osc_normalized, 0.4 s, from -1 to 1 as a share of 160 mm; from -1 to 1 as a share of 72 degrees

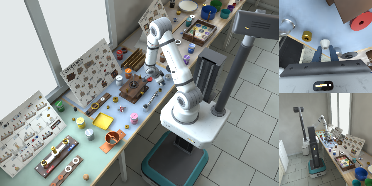R -154 -295 38, -43 24 -87, -49 -87 0, 24. Base. Camera 895 287 1410, -50 -37 -78, -60 80 0

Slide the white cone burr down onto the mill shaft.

[0.092, -0.074, 0.495, 0.000, 0.000, 0.000, 0.57, 0.000, 0.000, 0.000]
